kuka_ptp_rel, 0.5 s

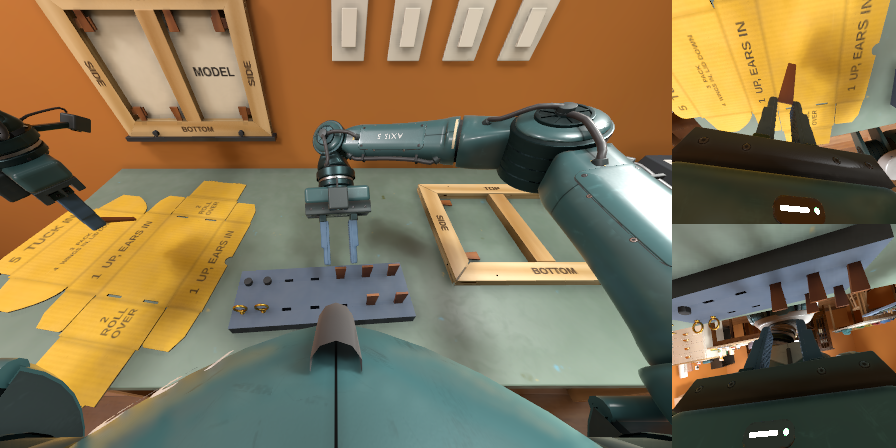R joints 94 8 -105 75 -36 104 62, 332 -8 892, -80 -6 -60, 7 -100 1, 34. L joints 130 82 -119 107 -82 99 -6, 381 428 936, 0 0 -100, -50 -87 0, 19. Torso joints 289. Base. Head 0 47. Camera 109 0 1217, 68 0 -73, 0 -100 0

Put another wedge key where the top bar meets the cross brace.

R: PTP_REL {A1 -3.22, A2 -0.78, A3 -1.49, A4 -1.74, A5 -2.26, A6 -1.26, A7 -2.12}
R: GRIP(29.3)
L: GRIP(0.0)
